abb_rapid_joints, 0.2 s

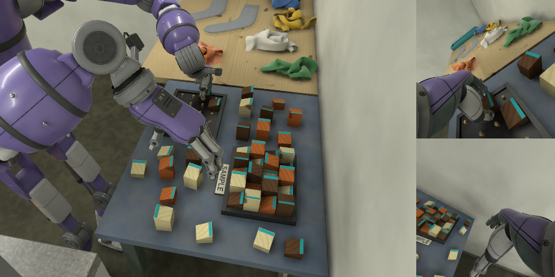R joints 89 39 -56 97 -127 92 -134, 562 -166 309, 0 0 -100, 100 0 0, 96, tips 15 -12 123, 21 106 124, 4 106 125, -13 107 122. L joints 72 53 -84 100 48 -107 147, 412 338 40, 1 0 -100, 14 -99 0, 33, tips 15 -23 124, 24 -70 125, 6 -71 125, -10 -43 55. Torso joints 516. Base. Camera 732 -508 730, -24 66 -71, 94 34 -1
T_ROB_R: MoveAbsJ [89.4,39.3,-56.0,97.4,-126.9,91.5,-134.1], vmax, fine, tool0;
T_ROB_R: g_MoveTo 96.0;
T_ROB_R: Set_thumb [14.9,-12.0,123.1];
T_ROB_R: Set_index [21.1,105.6,124.2];
T_ROB_R: Set_middle [3.9,106.3,125.3];
T_ROB_R: Set_ring [-12.6,106.7,121.6];
T_ROB_L: MoveAbsJ [72.0,52.6,-83.5,99.9,47.6,-106.6,146.7], vmax, fine, tool0;
T_ROB_L: g_MoveTo 32.8;
T_ROB_L: Set_thumb [14.9,-22.7,124.2];
T_ROB_L: Set_index [23.9,-70.3,125.3];
T_ROB_L: Set_middle [5.9,-70.5,125.0];
T_ROB_L: Set_ring [-10.1,-43.1,55.4];
Set_torso [515.8];
Set_base [0.0,0.0,0.0];

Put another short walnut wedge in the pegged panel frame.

T_ROB_R: MoveAbsJ [89.6,39.3,-55.9,97.5,-126.9,91.6,-134.1], vmax, fine, tool0;
T_ROB_L: MoveAbsJ [72.1,52.5,-84.2,99.5,47.5,-105.9,146.9], vmax, fine, tool0;
T_ROB_L: g_MoveTo 17.6;
T_ROB_L: Set_thumb [17.0,-46.5,117.3];
T_ROB_L: Set_index [22.5,-57.4,122.2];
T_ROB_L: Set_middle [5.4,-58.6,121.0];
T_ROB_L: Set_ring [-10.1,-42.3,56.0];
